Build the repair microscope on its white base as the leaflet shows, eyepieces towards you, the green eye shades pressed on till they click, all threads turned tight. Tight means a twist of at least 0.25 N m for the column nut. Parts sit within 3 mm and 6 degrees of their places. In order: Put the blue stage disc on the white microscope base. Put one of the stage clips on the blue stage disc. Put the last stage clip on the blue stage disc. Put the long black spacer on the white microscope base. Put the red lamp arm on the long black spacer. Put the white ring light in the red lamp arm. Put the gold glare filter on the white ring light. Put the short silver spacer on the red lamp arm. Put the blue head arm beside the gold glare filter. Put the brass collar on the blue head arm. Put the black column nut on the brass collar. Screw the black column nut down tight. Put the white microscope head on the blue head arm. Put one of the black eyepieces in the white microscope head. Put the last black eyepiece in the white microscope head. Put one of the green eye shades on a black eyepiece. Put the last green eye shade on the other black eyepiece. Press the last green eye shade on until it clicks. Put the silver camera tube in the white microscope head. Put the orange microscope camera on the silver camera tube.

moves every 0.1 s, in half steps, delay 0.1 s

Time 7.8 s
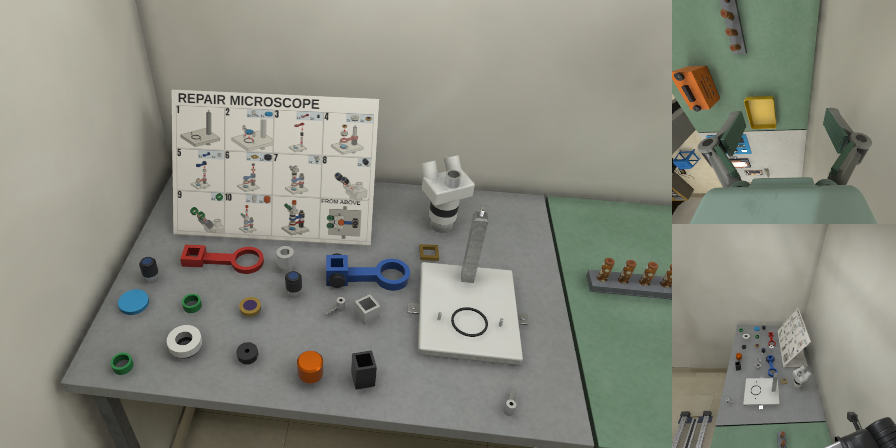C542 R680632486500600500512500599096e683582462

hold
B503500500
B510500500
B521500500
B533500500
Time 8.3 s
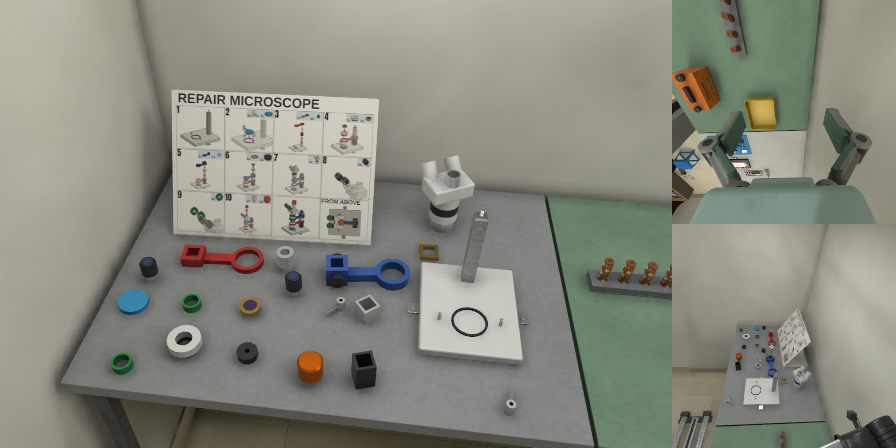C542 R678632487500600500513500599096e682582462

B543500500
B552500500
B559500500
B565500500
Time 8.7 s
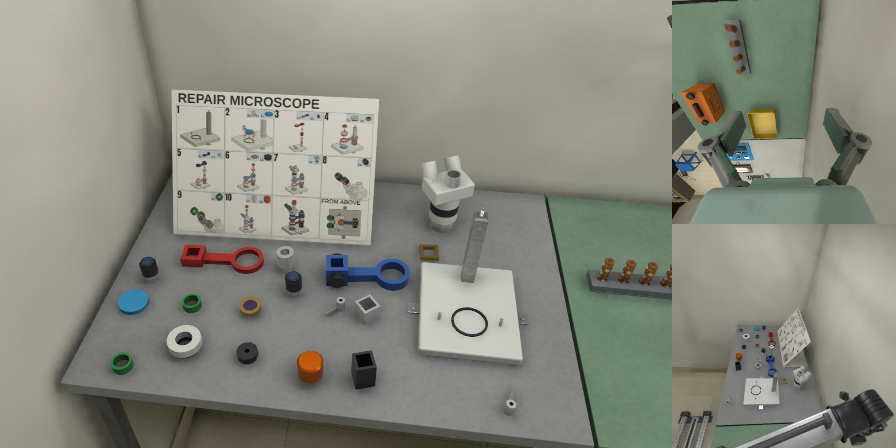C542 R660632489500600500512500599096e666582464

B569500500
B571500500
B572500500
B571500500
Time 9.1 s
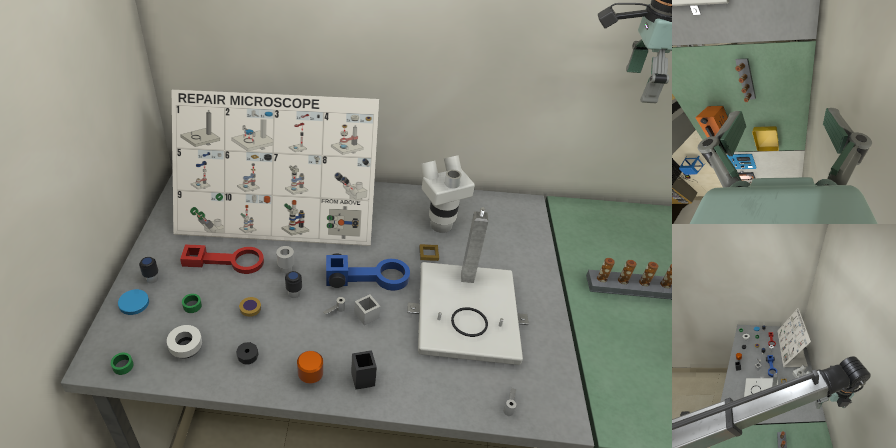C542 R632632492500600500512500599096e638582468

B569500500
B564500500
B558500500
B550500500
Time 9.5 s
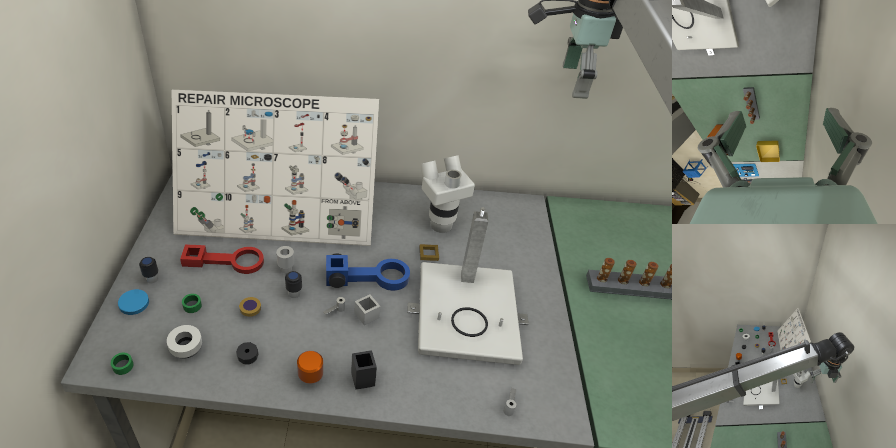C542 R604632496500600500512500599096e610582471

B541500500
B531500500
B521500500
B510500500
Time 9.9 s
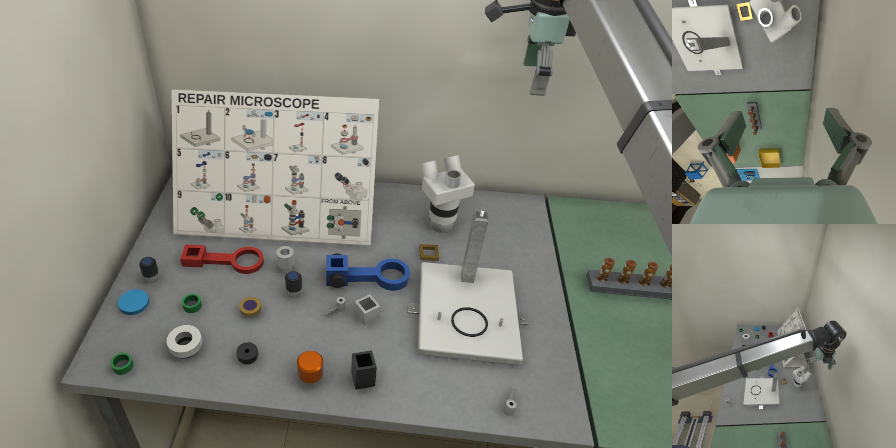C542 R588632498500600500512500599096e592582474

hold
hold
hold
hold
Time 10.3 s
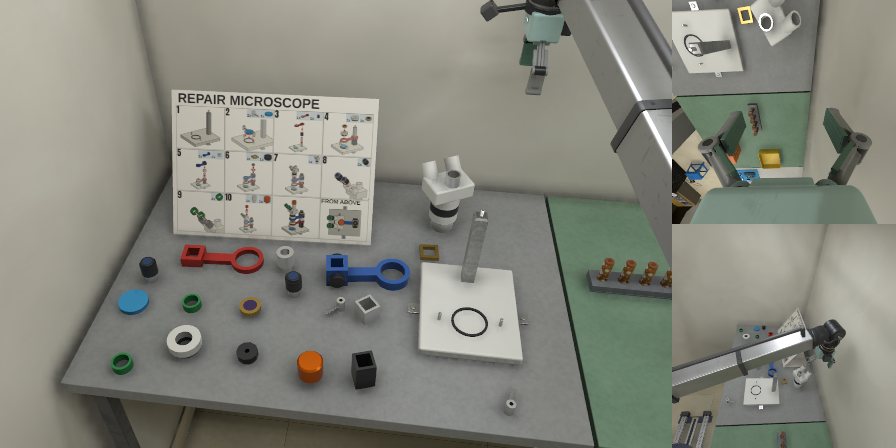C542 R587632498500600500513500599096e590582474

hold
hold
R500504500
R500514500e500514500
R500532500e500532500
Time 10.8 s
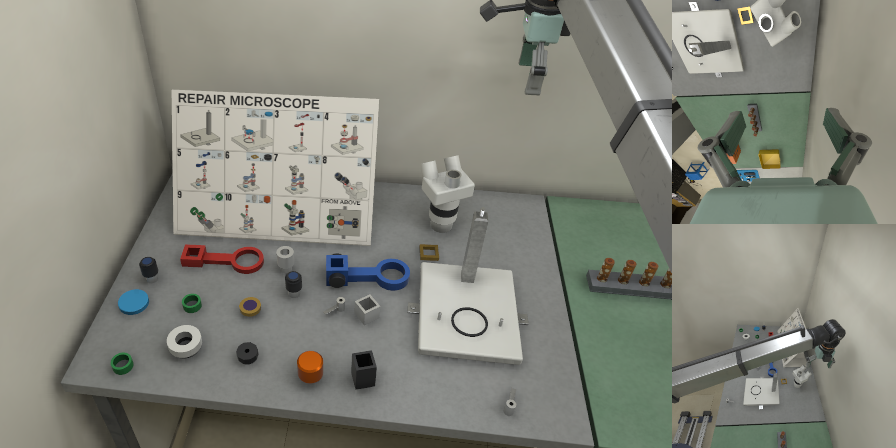C542 R587633498500600500512500599096e590582474

R500550500e500550500
R500560500e500560500
R500556500e500558500
R500544500e500544500
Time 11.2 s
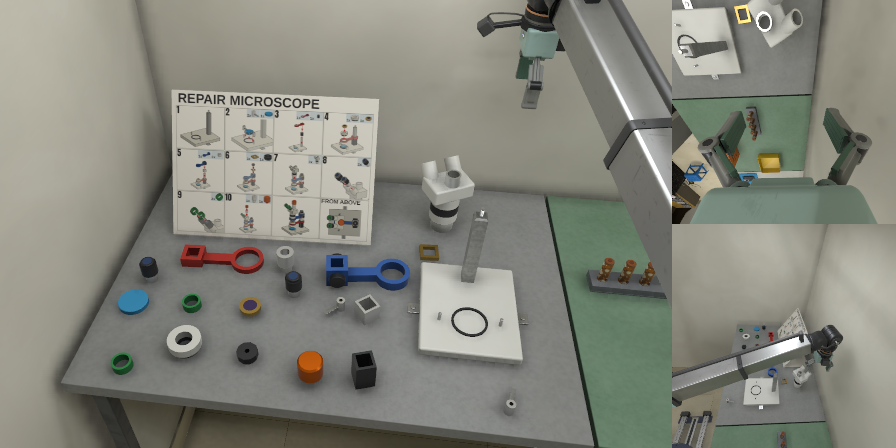C542 R587641498500600500512500599096e590589474

hold
hold
hold
R476506492500504500478
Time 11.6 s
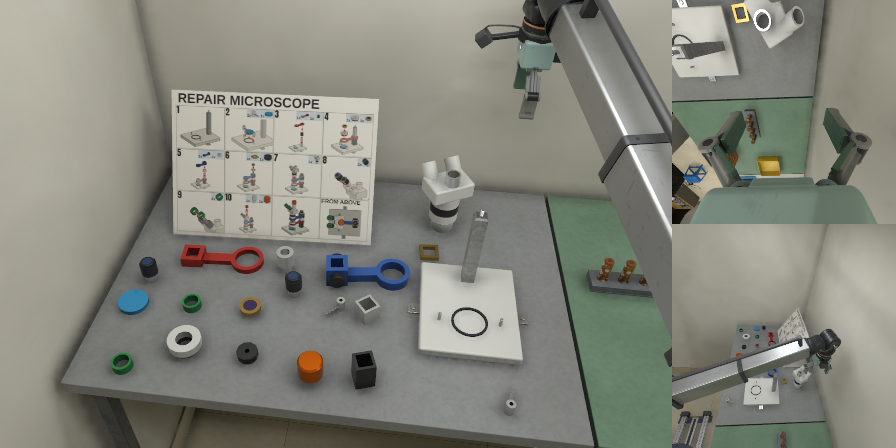C542 R587645498500600500512500599096e590594474

R448510483500510500500
R410516472503516500500
R386518465503522500500
R374520460504526499500
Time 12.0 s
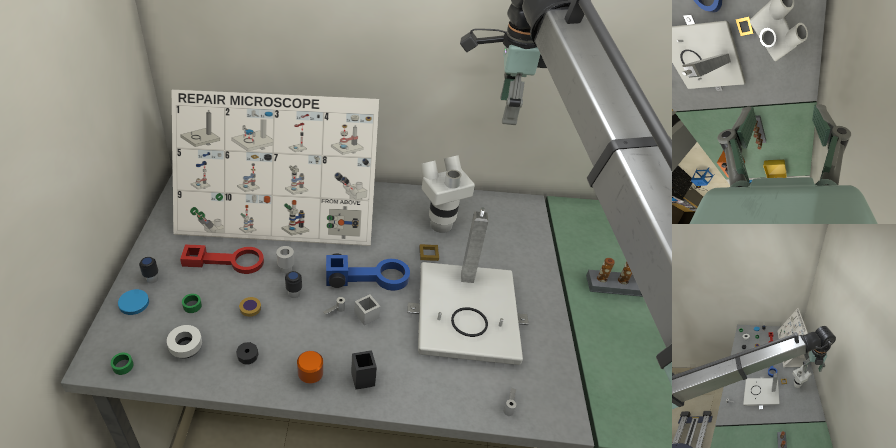C542 R578646495500600501518499598074e584595472

R367522459503528500500
R367522459503528500500
R367522459504530502500
R367522459504530502500
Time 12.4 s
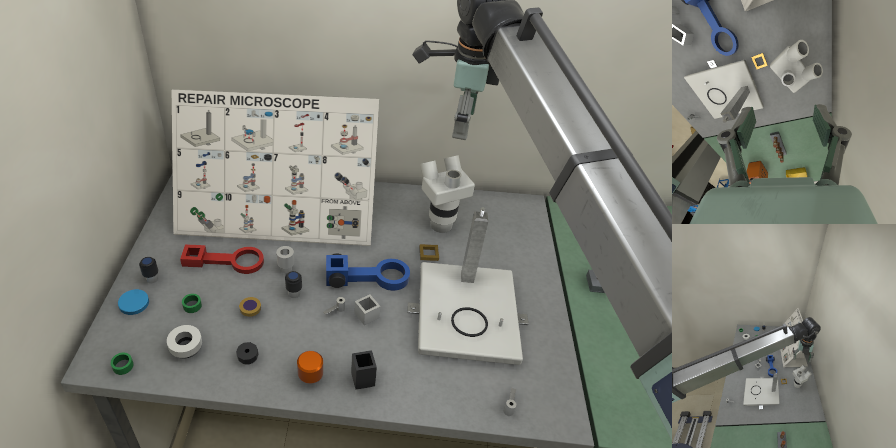C542 R557650489501600502533497594074e565598464

R367522459504532502500
R367524459504532502500
R367524459504532502500
R367528459504534502500
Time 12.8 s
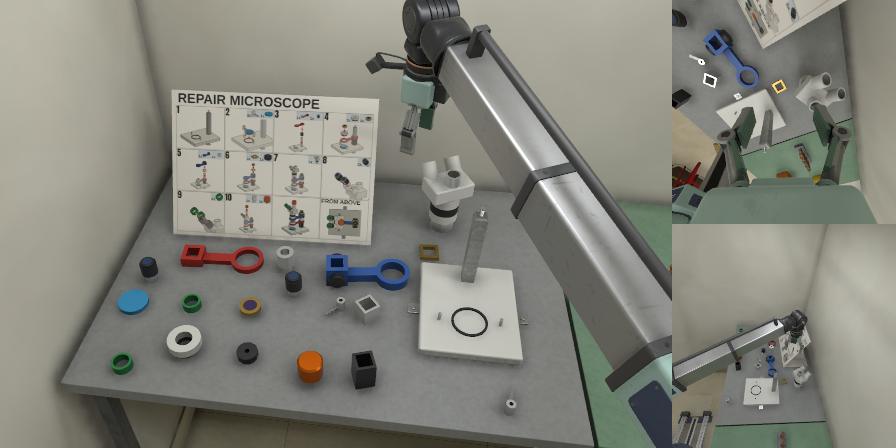C542 R535654482501600505550495586074e545602457

R367530459504534502500
R367532459506534503500
R367532459506534503500
R369534459506534503500
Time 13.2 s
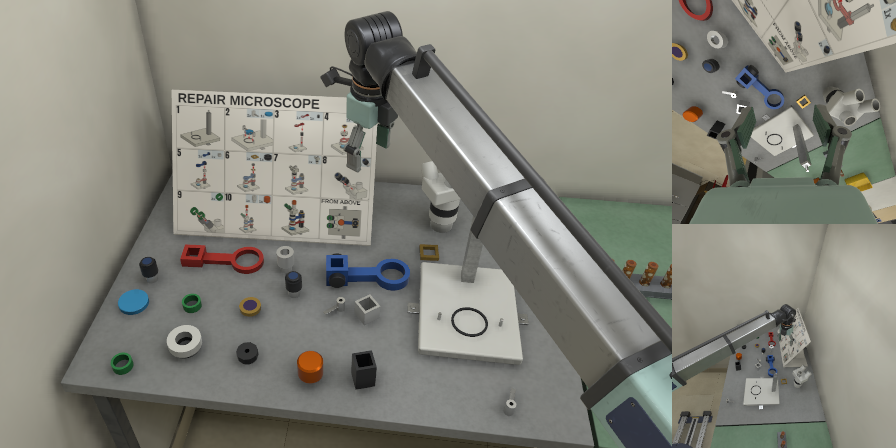C542 R513658475501600508566493575074e525606450

R368536460504536504500
R369540461504536504500
R369540459504536504500
R371542460506534503500
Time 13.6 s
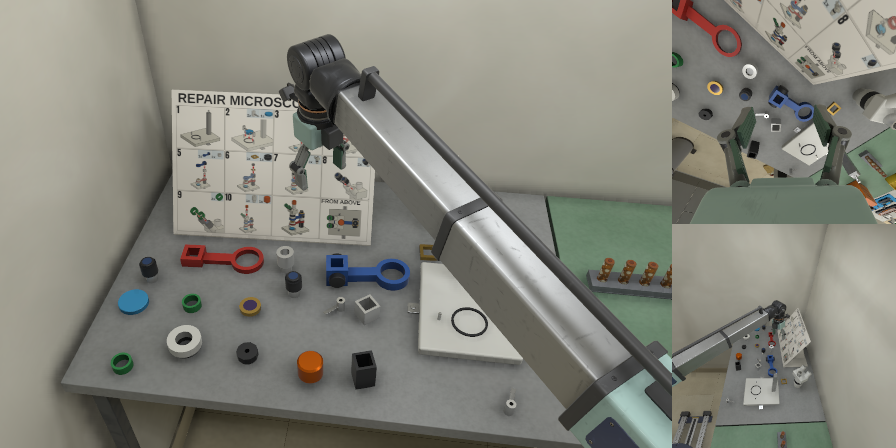C542 R488665468502599510581493558074e501613441

R371544460506534503500
R372548462504534504500
R372548462504534504500
R374550460504534504500
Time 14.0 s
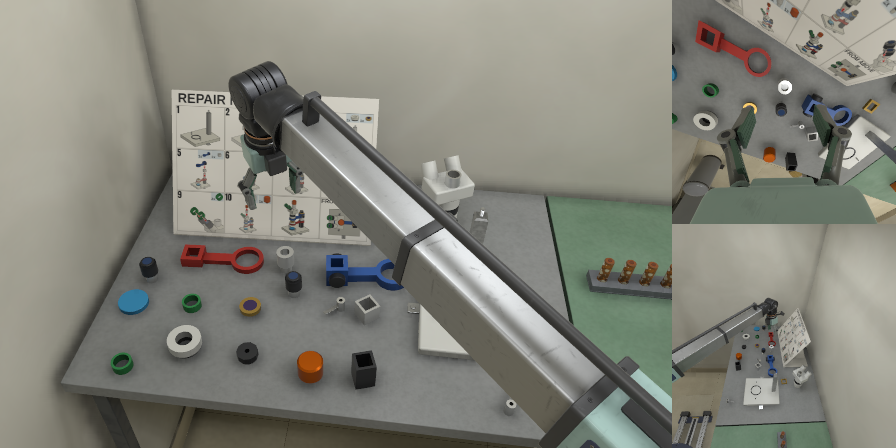C542 R470672462502599513590493543074e486618436

R374552460506534506500
R374554460506534506500
R374552460506532506500
R375554462504532504500
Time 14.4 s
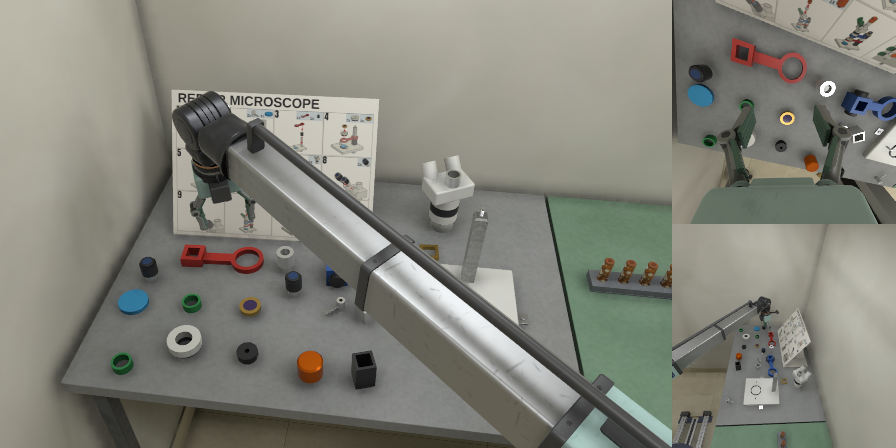C542 R449680455502599515597494524074e467625430

R375556462504530504500
R375556462504530504500
R376558460506528506500
R381558462506528506500
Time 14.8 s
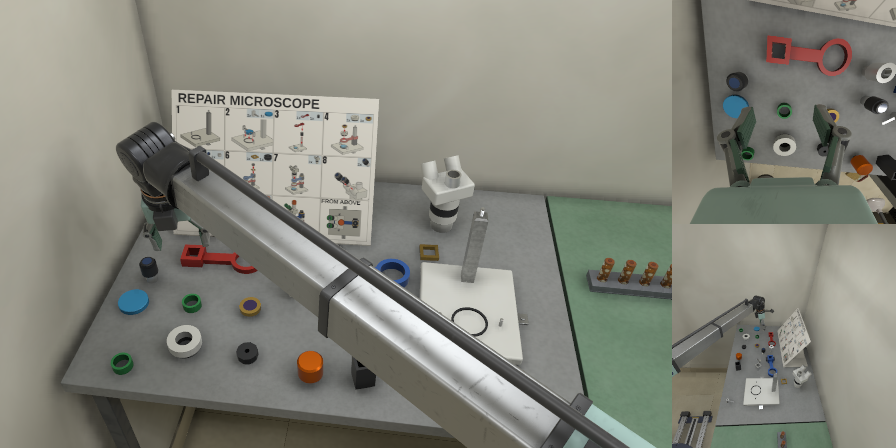C542 R428689449503598517600496507074e448634423

R385558463503526506500
R399554469503522506500
R417554474503518503500
R448550483503514503500
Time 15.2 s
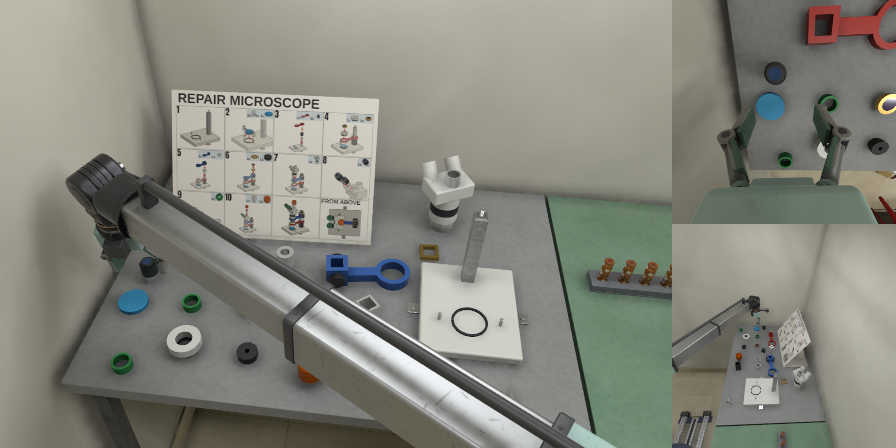C542 R410699443503598519600499492074e430642418

R472546491501510501500
R493534498
hold
hold
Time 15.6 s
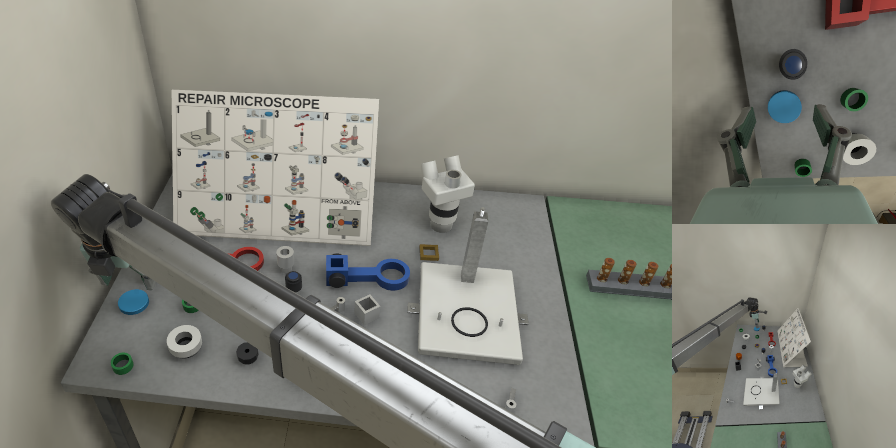C542 R405706442503598519599499487074e423649416

R500500500
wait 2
R500522492501500501500
R499544484
R499560484
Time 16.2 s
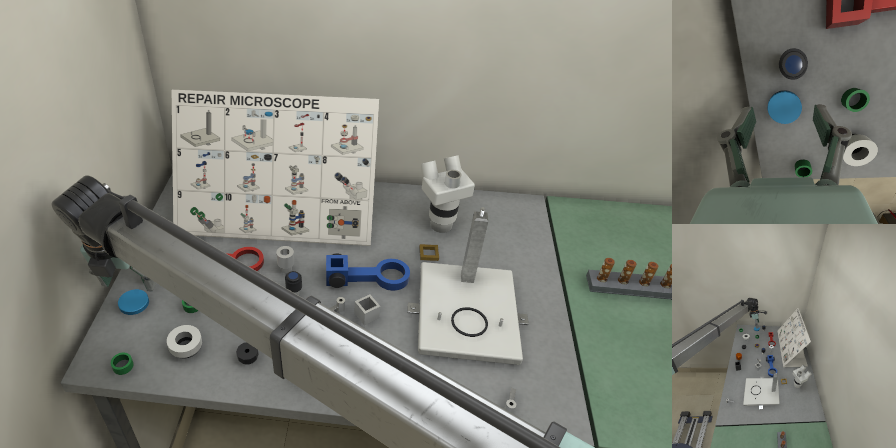C542 R405707442503598520599500487074e423650415

R499558490
R500540497
hold
hold
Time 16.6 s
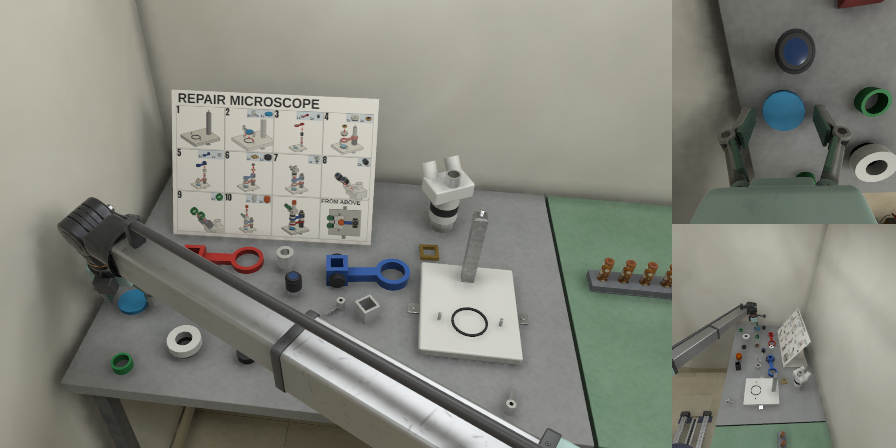C542 R405716440503598520599500487074e424659413

hold
R500500500500500500460
R500500500500500500460
R500500500500500500460
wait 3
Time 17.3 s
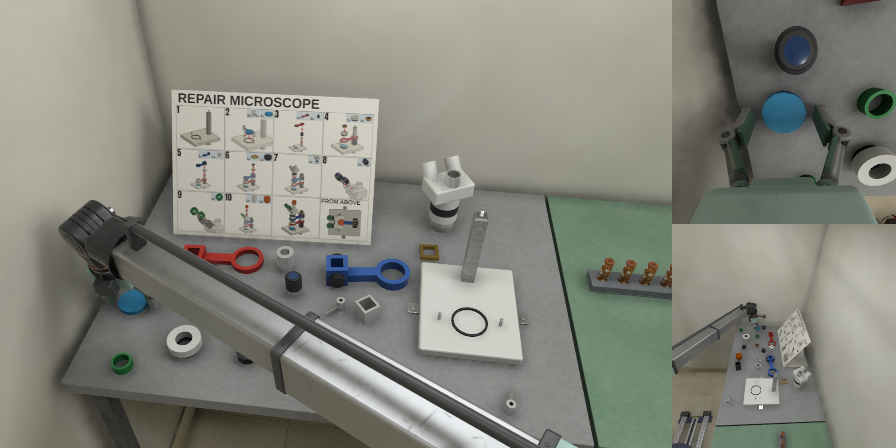C542 R405717440502598520599500487073e424659413

R500500500500500500460
R500500500500500500490
R500500500500500500490
R500500500500500500490
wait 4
R500478500
R501456499
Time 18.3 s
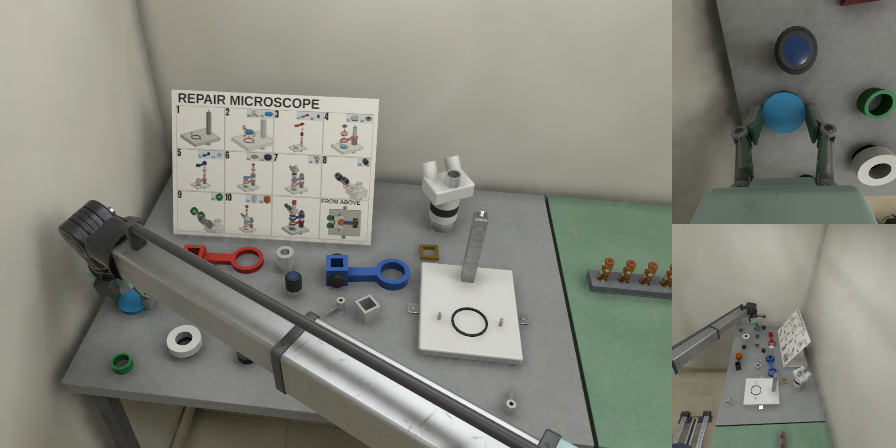C542 R405717440502598520599500487054e424659413

R514442498
R531444495
R565454493
R595460492
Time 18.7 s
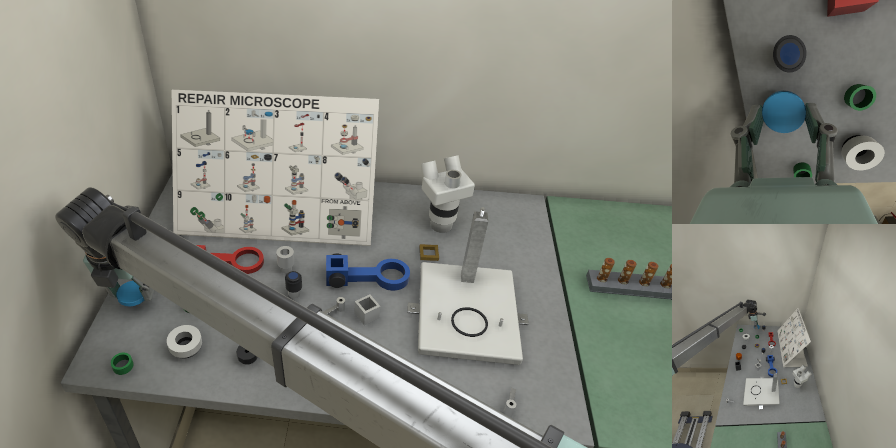C542 R407709439502598520599500487054e425653413

R620464490
R633468489
R638474485
R640476485
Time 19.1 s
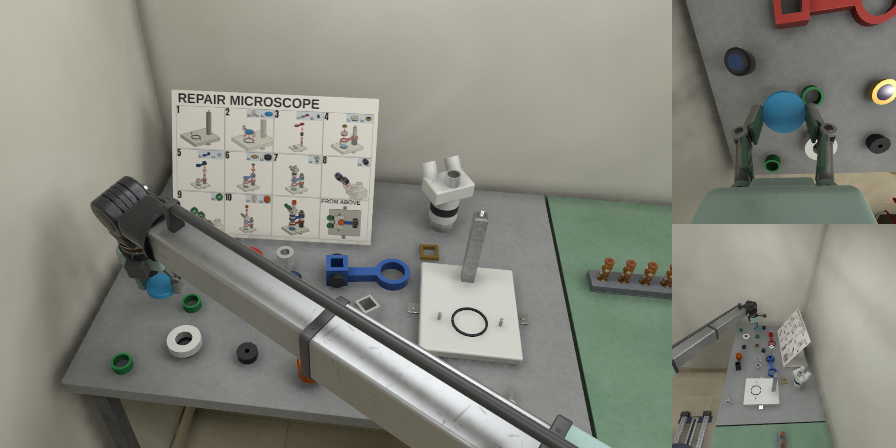C542 R424703438502598520599501487054e442647411

R640476485
R639476486
R639478486
R639482486
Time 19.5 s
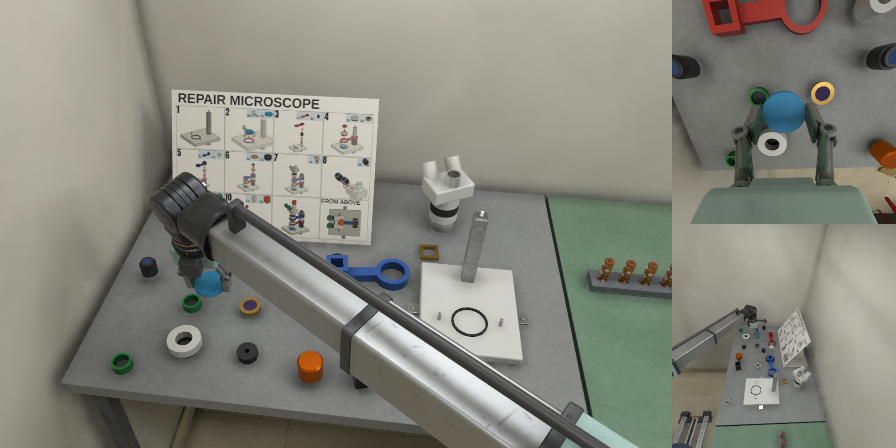C542 R450698435502598520599501487054e470643406

R642486486
R640488485
R642492486
R640494485
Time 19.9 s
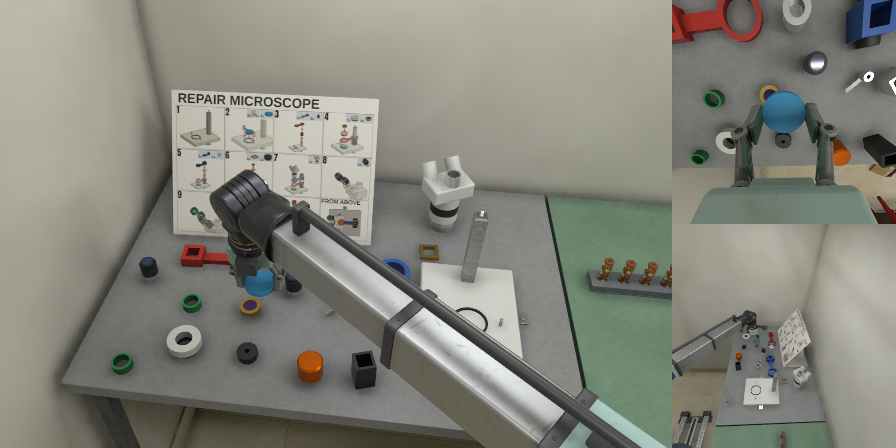C542 R470696433502598520599501487054e486641404

R642498486
R642500486
R640502485
R642504486
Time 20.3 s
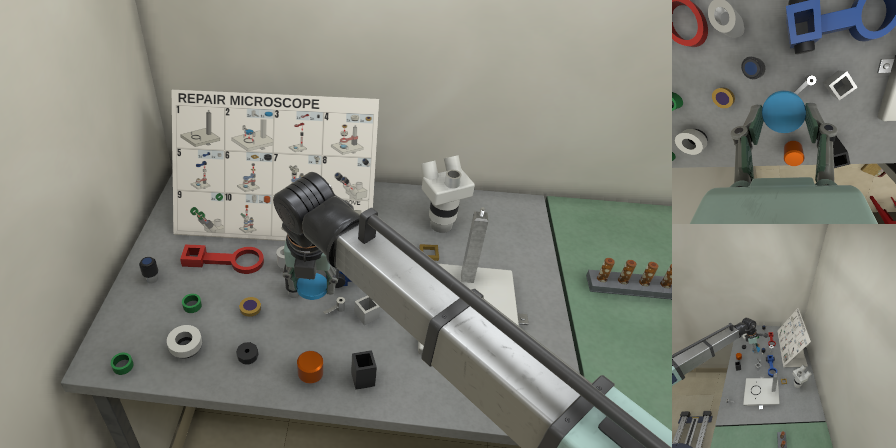C542 R493695431502598520599501487054e508640400

R642508486
R642510486
R640514485
R640516485
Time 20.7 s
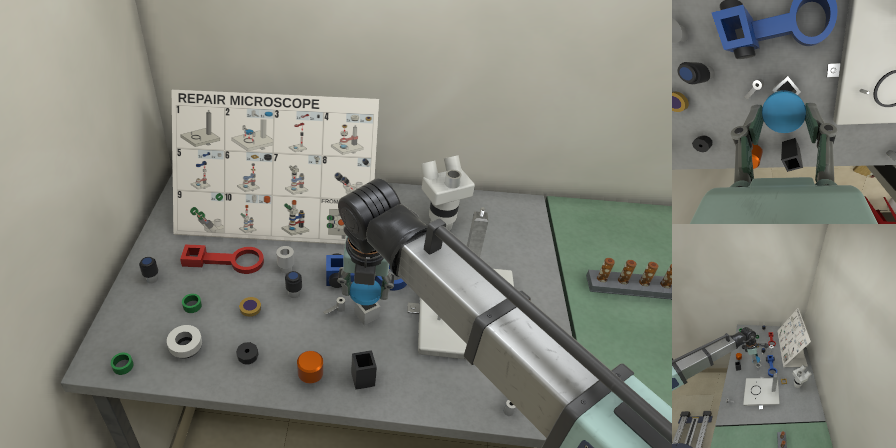C542 R517696429502598520599501487054e529641396

R640518485
R639518486
R633520486
R626522488
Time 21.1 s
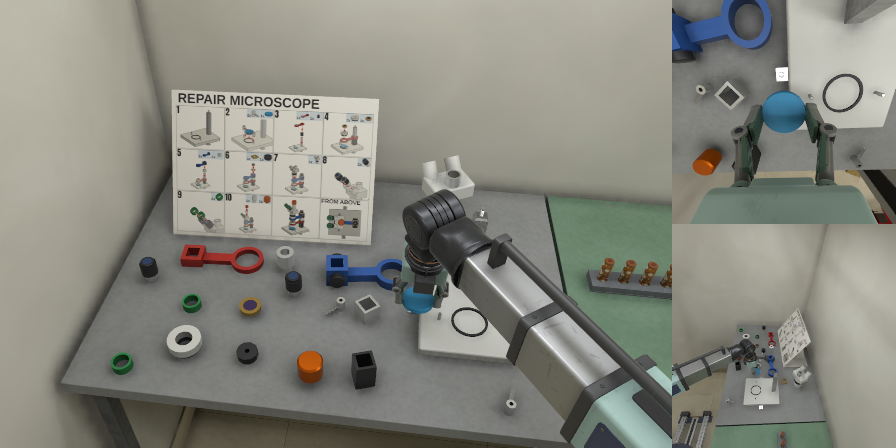C542 R540699426502598520599501487054e550644393

R606524490
R584528492
R551536496
R526540498
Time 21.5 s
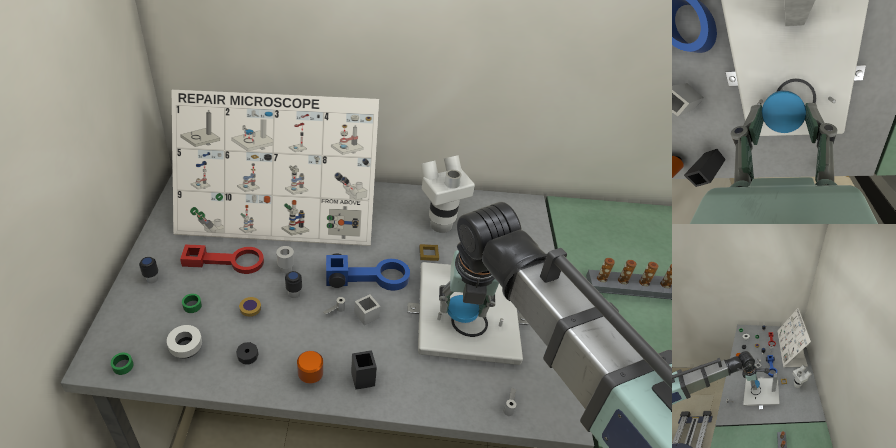C542 R559703424502598520599501487054e566647390

R509532497
hold
hold
hold
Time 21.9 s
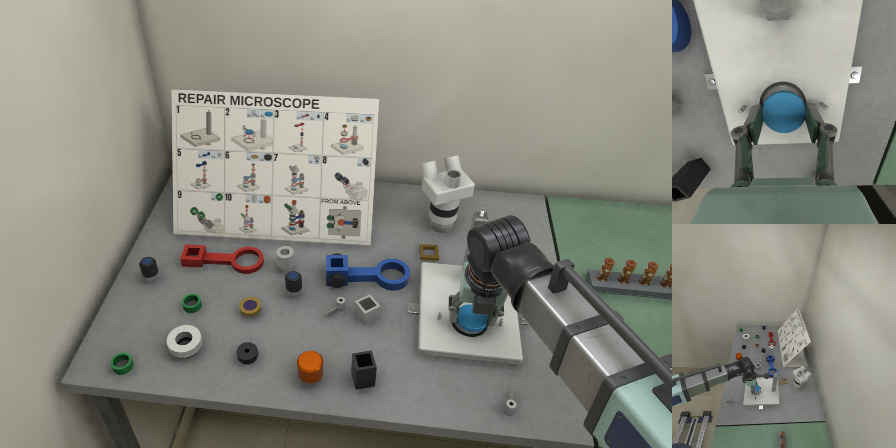C542 R562709424502598520599500487054e569652389

hold
R500500503
R498500507
R498502510
R498504510
R500508506
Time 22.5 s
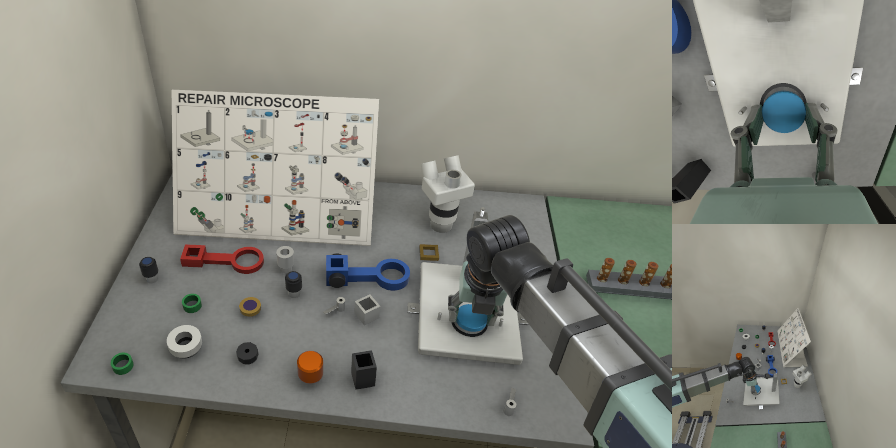C542 R562709425502598520599500487054e569652390

R500510503
R500512500
R499512499
R499512499
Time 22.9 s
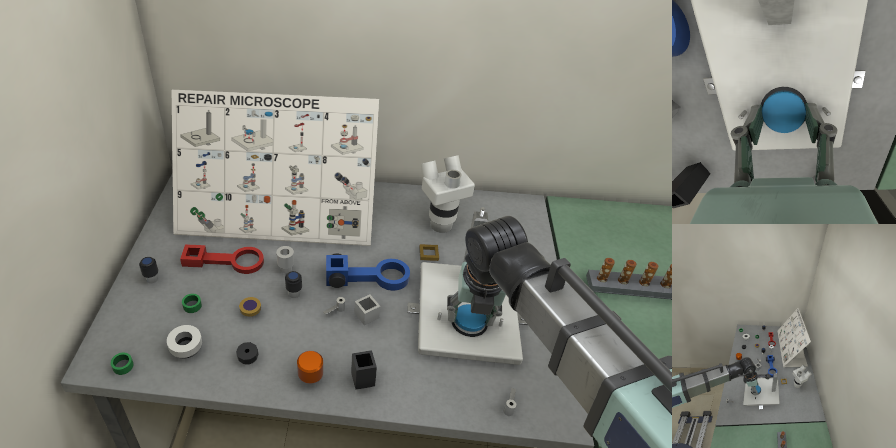C542 R562710425502598520599500487054e569653391

hold
R500500500
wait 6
R501502499
R501504499
R501506499
R500508500
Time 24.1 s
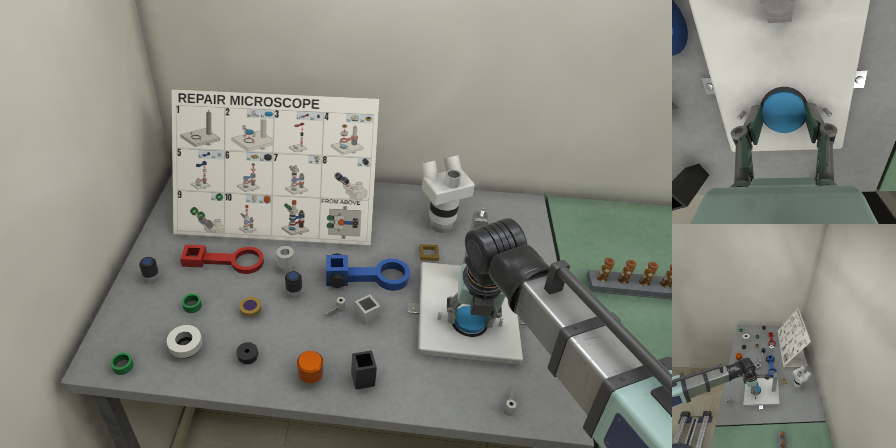C542 R561711425503598520599500487054e569654390

hold
R500506500
R503506500
R501506499
hold
R499506499
hold
R500506500
R500506503
hold
R500506500
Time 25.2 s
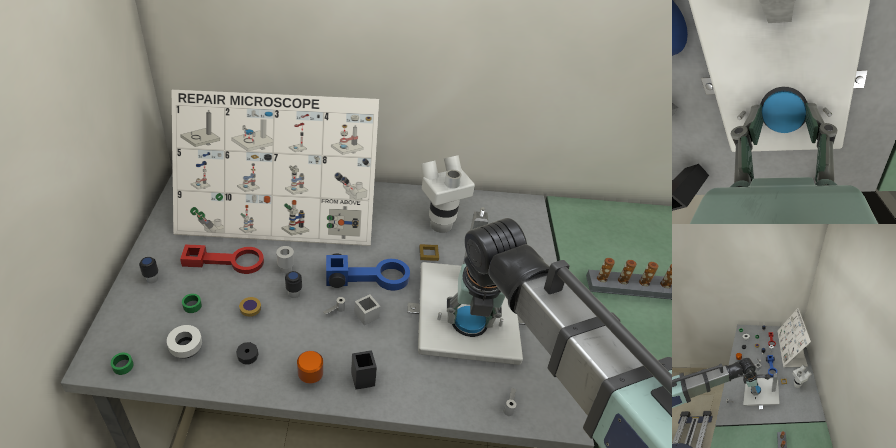C542 R561711425503598520599500487054e569654391

R501506501
R503506503
R504506502
R503506500
R503506497
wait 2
R503506497
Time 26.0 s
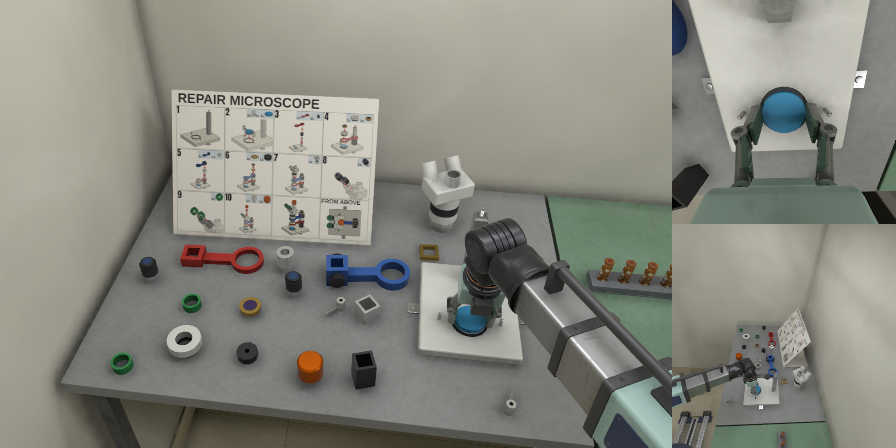C542 R562711425503598520599500487054e569654390

R502506496
R499506496
R497506497
R496506498
hold
R494506500
R493506501
R493506504
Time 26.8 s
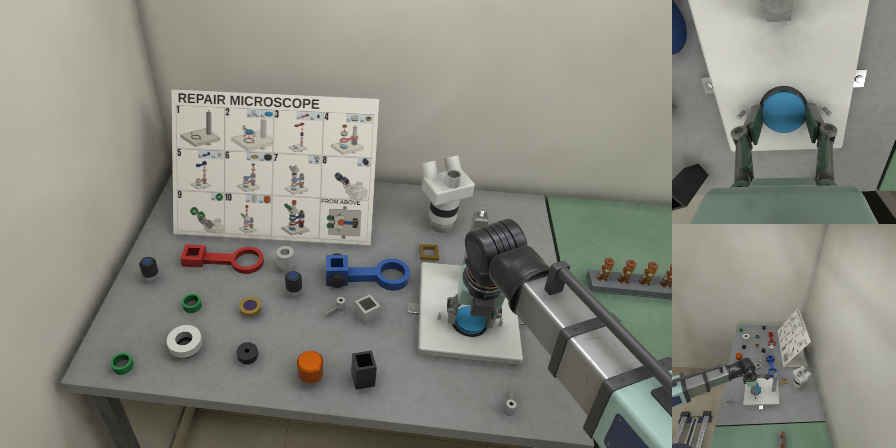C542 R562711425503598520599500487054e569654390

R494506506
R496506507
R497506508
R498506510
R497506511
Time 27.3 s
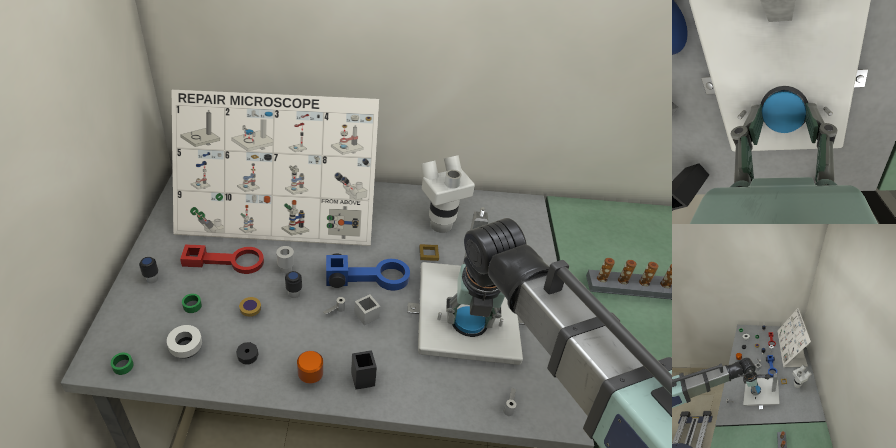C542 R561711425502598520599500487054e569654391

R498506510
R501506510
hold
R503508506
R503508503
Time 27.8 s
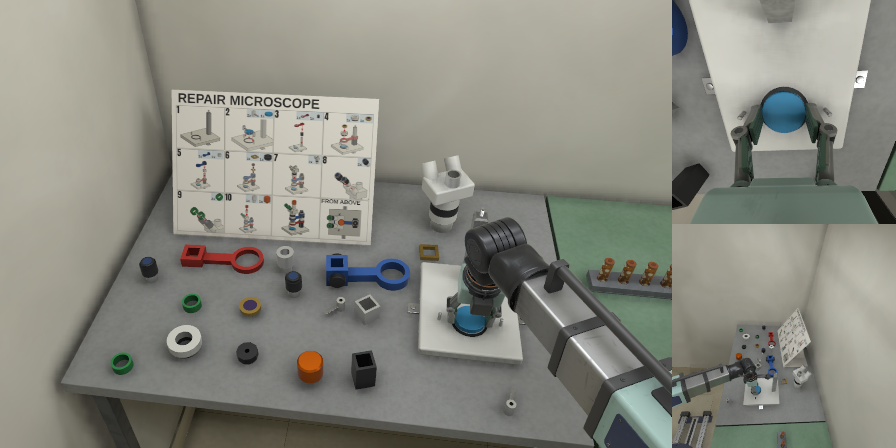C542 R561711425502598520599500487054e569654391

R503506500
R503506497
R502506496
R500506494
R499506496
hold
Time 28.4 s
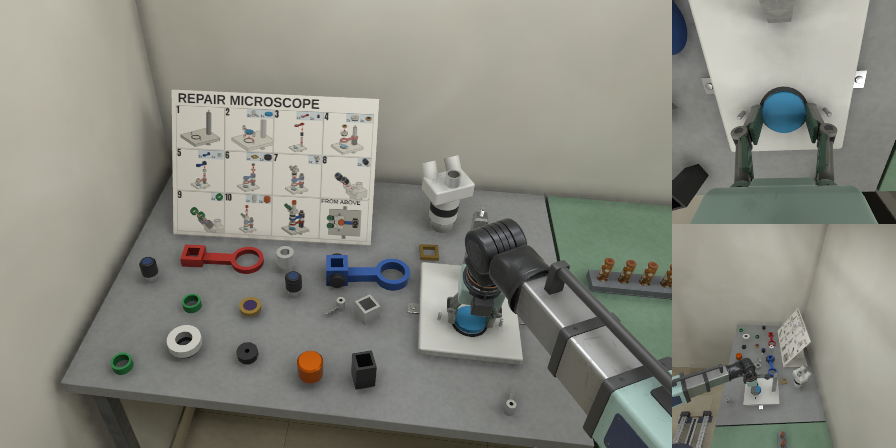C542 R562711425503598520599500487054e569654390

hold
R502506496
hold
R502506493
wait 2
R500506492
R500506489
hold
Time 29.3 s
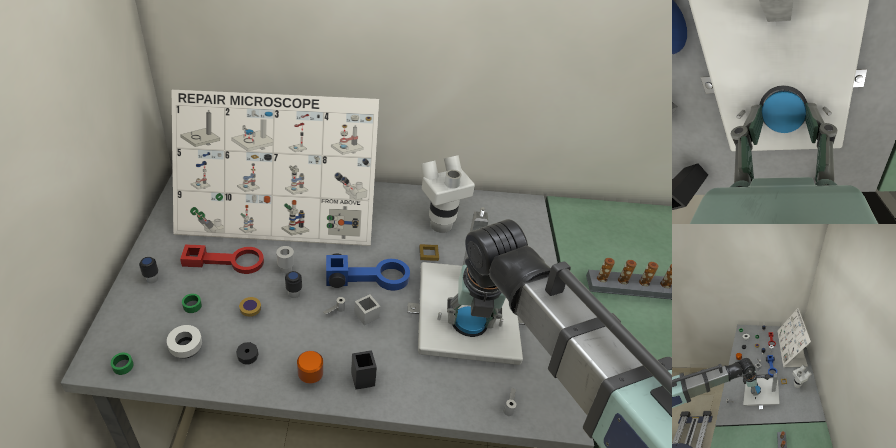C542 R562711425502598521599500487054e569654390

R499506487
R499506490
R497506494
R499506499
hold
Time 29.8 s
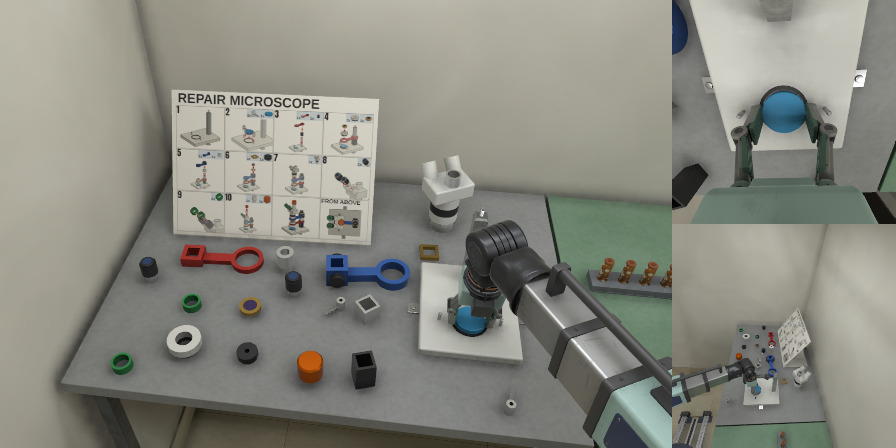C542 R562711425503598521599500487054e569654390

R500502503500498500500
R500500506
R500498506
R501500507
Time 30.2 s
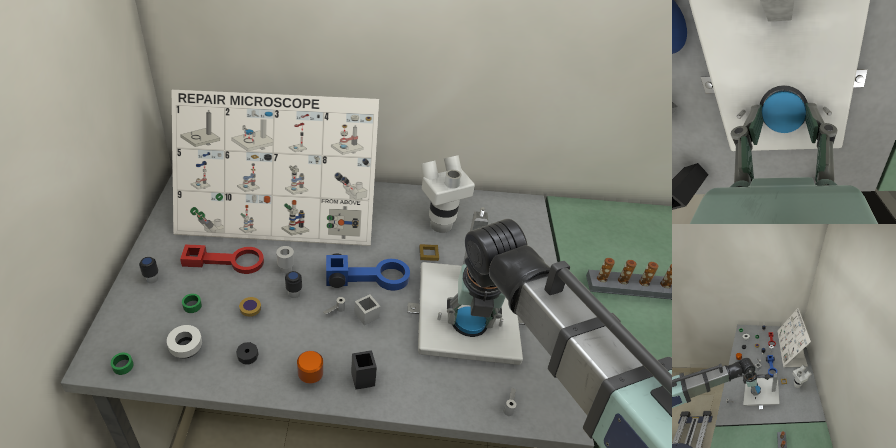C542 R561711425503598520599500487054e569654390

R501504504
hold
R500508500
hold
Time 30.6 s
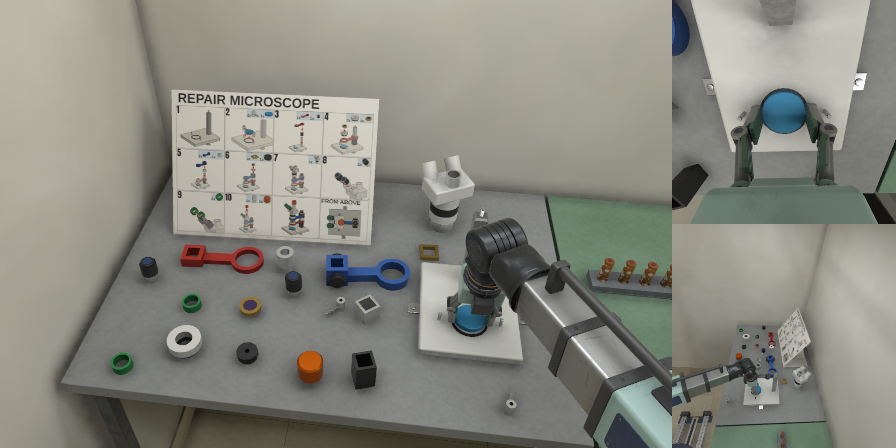C542 R562711426502598521599500488054e569654391

hold
R499506501
R496506501
hold
R494508500
R493506501
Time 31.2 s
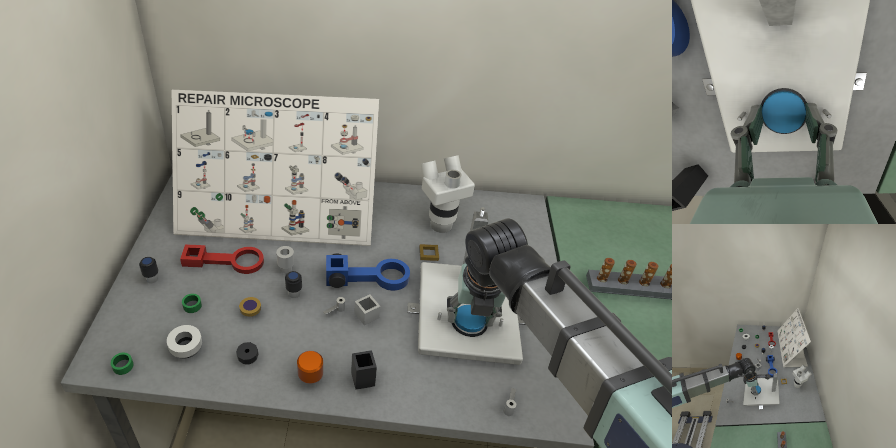C542 R562711426502598521599500487054e569654390

R490506504
hold
R490506507
R488508511
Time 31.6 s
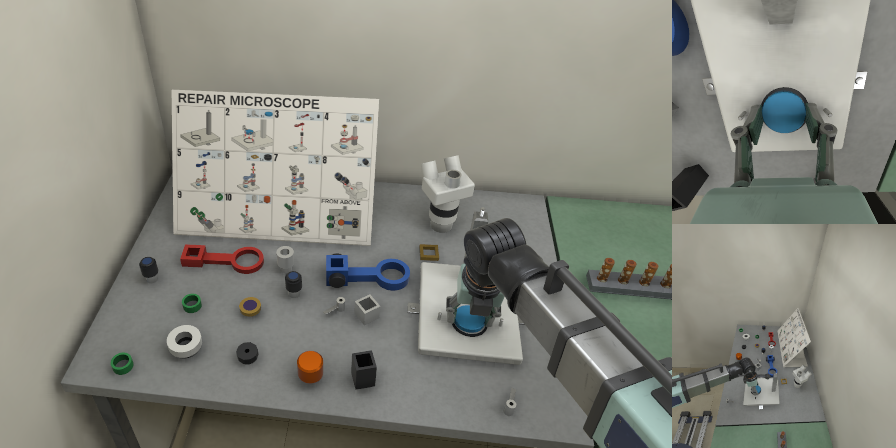C542 R561711426503598521599500487054e568654390

R490506510
R496506507
R498508504501500501500
R500506503
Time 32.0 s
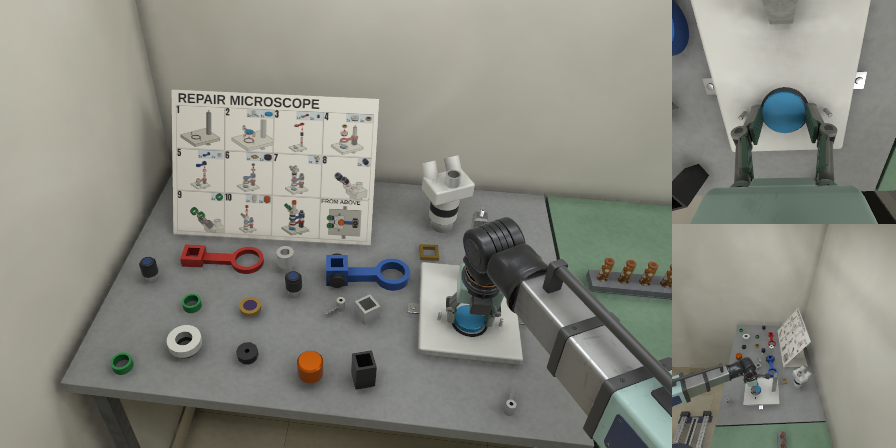C542 R561711426503598520599500487054e568654391

R503504500500502500500
R506500497
hold
R500502500
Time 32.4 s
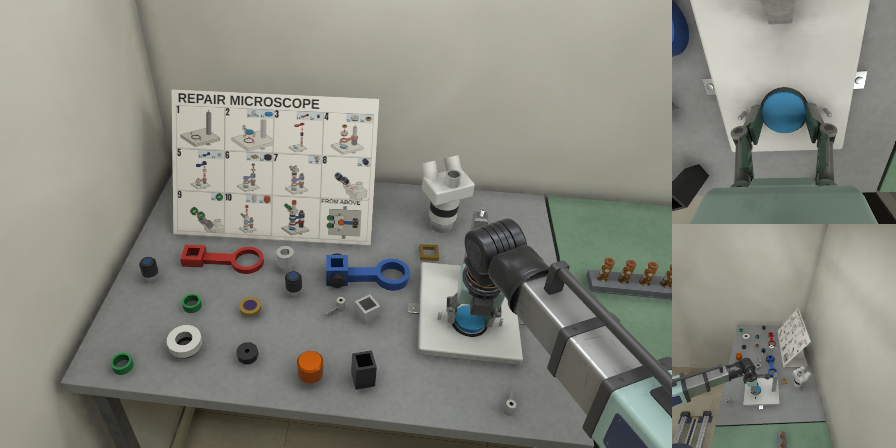C542 R562711425503598521599500487054e569654390

R497504503
R496506504
R497508503
hold
R499510501
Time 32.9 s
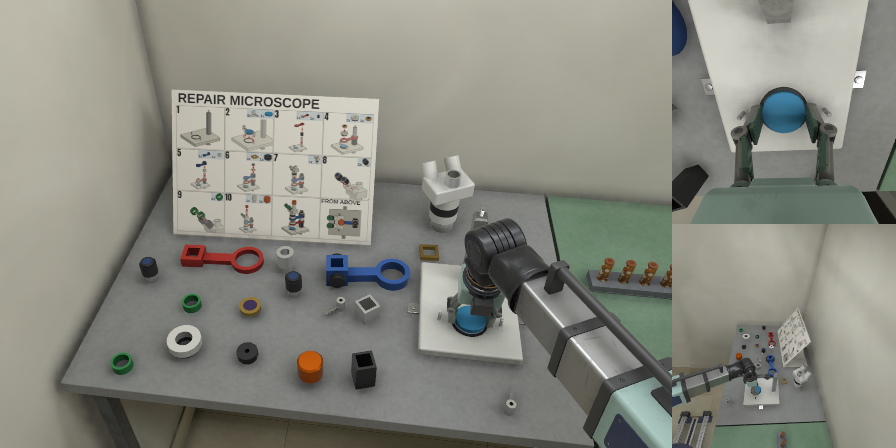C542 R562711425503598521599500486054e569654390

hold
R500508500
hold
R500506500
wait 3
R500506503
hold
R500506506
R501506507
R503506509
R501506510
R504506513
R505506514
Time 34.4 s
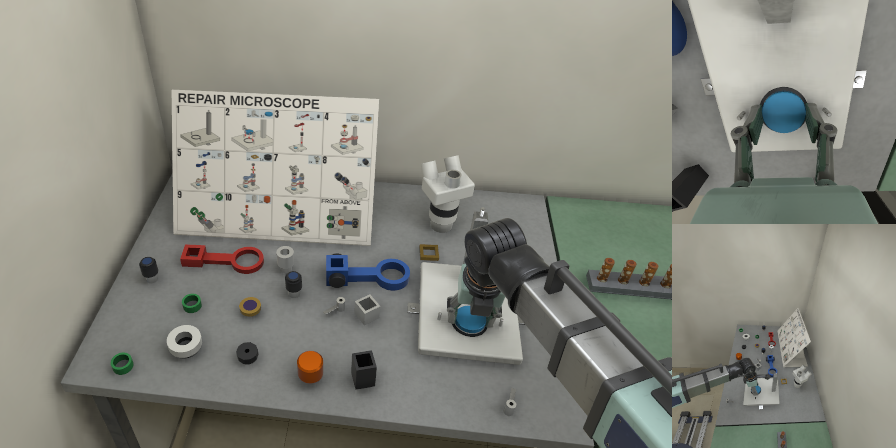C542 R562711425503598520599500486054e569654391

hold
R505508511
R504508507
R501508501
R500506497
